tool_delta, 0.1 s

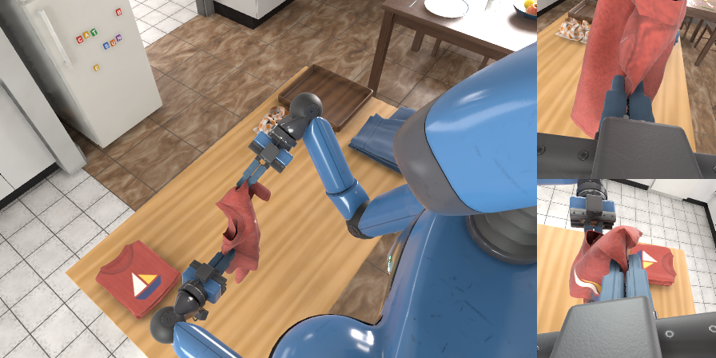R -75 730 530, -65 50 -57, -76 -44 48, 6. L -123 894 434, 50 21 84, 86 3 -52, 7. Base. Camera 1213, -2 80 60, 100 2 0

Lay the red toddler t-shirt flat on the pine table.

R492498490494491506499 L514496493508489502499 B500500500
